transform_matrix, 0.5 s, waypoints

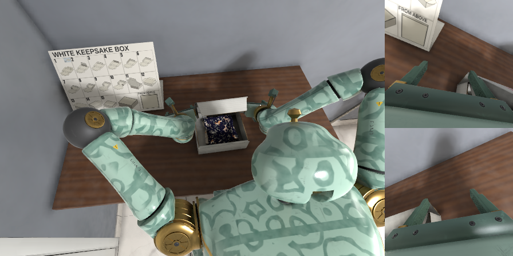R 592 -112 83, 84 -5 -55, -13 -98 -12, 96. L 588 205 83, 78 2 -62, 12 -99 12, 96. Base. Camera 108 195 764, 50 -4 -87, -12 -99 -2
right matrix: 0.534 -0.132 0.835 0.592 -0.172 -0.984 -0.046 -0.112 0.828 -0.119 -0.548 0.083; gripper: 0.096
left matrix: 0.609 0.120 0.784 0.588 0.165 -0.986 0.022 0.205 0.776 0.116 -0.620 0.083; gripper: 0.096
base: 0.000 0.000 0.000

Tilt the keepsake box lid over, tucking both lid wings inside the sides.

right matrix: 0.682 -0.095 0.726 0.590 -0.131 -0.991 -0.006 -0.108 0.720 -0.091 -0.688 0.081; gripper: 0.098
left matrix: 0.725 0.094 0.682 0.586 0.124 -0.992 0.006 0.202 0.678 0.080 -0.731 0.081; gripper: 0.098
